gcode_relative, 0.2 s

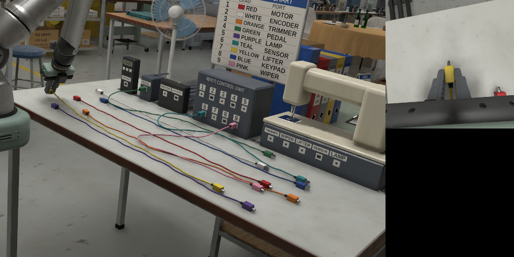R 452 297 837, 5 50 -87, 100 -10 0, 15. Base. Camera -611 -1223 1364, 75 58 -32, 64 -75 14

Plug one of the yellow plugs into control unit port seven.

G91 G1 X15.7 Y-3.3 Z36.3 A0.0 B-0.1 C-5.0 S0.0
